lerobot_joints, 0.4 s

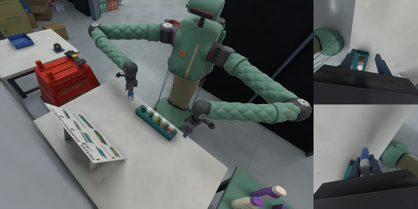R joints 87 53 -89 126 -92 91 -48, 618 -186 121, 0 -1 -100, -86 -51 0, 26. L joints 99 59 -97 116 94 -89 140, 690 285 172, 0 0 -100, 99 -13 0, 58. Torso joints 599. Base. Camera 1187 278 891, -59 -26 -76, -53 84 12
{"right_j1.pos": 87.3, "right_j2.pos": 52.9, "right_j3.pos": -88.5, "right_j4.pos": 125.9, "right_j5.pos": -92.4, "right_j6.pos": 90.5, "right_j7.pos": -47.6, "right_grip.pos": 24, "left_j1.pos": 98.9, "left_j2.pos": 58.6, "left_j3.pos": -96.5, "left_j4.pos": 116.4, "left_j5.pos": 94.2, "left_j6.pos": -88.8, "left_j7.pos": 140.0, "left_grip.pos": 53, "t1.pos": 599.0, "forward.pos": 0.0, "left.pos": 0.0, "turn_left.pos": 0.0}

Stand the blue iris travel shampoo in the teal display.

{"right_j1.pos": 88.2, "right_j2.pos": 41.9, "right_j3.pos": -87.8, "right_j4.pos": 121.3, "right_j5.pos": -91.3, "right_j6.pos": 91.2, "right_j7.pos": -14.6, "right_grip.pos": 18, "left_j1.pos": 98.5, "left_j2.pos": 58.7, "left_j3.pos": -96.7, "left_j4.pos": 116.5, "left_j5.pos": 93.7, "left_j6.pos": -88.3, "left_j7.pos": 140.1, "left_grip.pos": 53, "t1.pos": 605.5, "forward.pos": 0.0, "left.pos": 0.1, "turn_left.pos": 0.0}
